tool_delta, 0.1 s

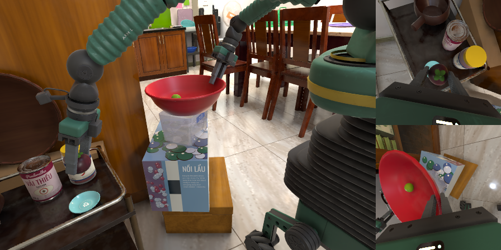R 99 268 942, -43 86 -26, 74 50 45, 15. L -316 326 470, -35 94 2, 5 0 100, 57. Base. Camera 920, -3 45 89, 100 7 0

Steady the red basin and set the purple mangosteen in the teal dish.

R500500500499500500494 L492488550500501500494 B500500500
